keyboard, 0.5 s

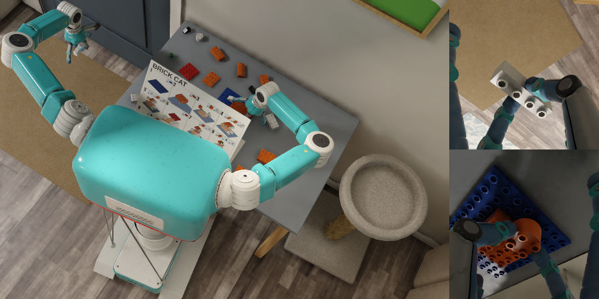R 286 1683 878, -17 98 12, -57 1 -82, 25, tips 0 -19 121, 76 0 122, 0 19 121, -76 0 122. L -402 1670 1126, 1 100 0, 90 -1 -43, 9, tips 0 10 122, 76 0 122, 0 -11 122, -76 0 121. Base. Camera 1732, 10 92 39, 99 -11 0

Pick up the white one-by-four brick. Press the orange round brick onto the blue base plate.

R> a1 f17 w1 l1 x15 L> a1 s1 x9
